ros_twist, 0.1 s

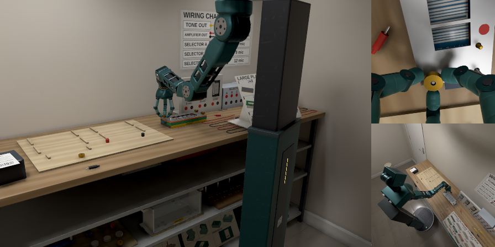R 571 -200 60, 0 1 -100, -57 82 1, 25, tips 0 -22 151, 18 10 152, -17 10 152. Base. Camera -476 1026 503, 57 -77 -29, -80 -60 2

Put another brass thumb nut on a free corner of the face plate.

twist: {linear: {x: 0.000, y: 0.000, z: 0.000}, angular: {x: -0.04, y: -0.04, z: 1.09}}
gripper: {position: 0.021}
thumb: {thumb_x: 0.000, thumb_y: 0.057, thumb_z: -0.023}
index: {index_x: -0.075, index_y: -0.042, index_z: -0.037}
middle: {middle_x: 0.052, middle_y: -0.029, middle_z: -0.035}
cmd_vel: {linear: {x: 0.000, y: 0.000}, angular: {z: 0.00}}
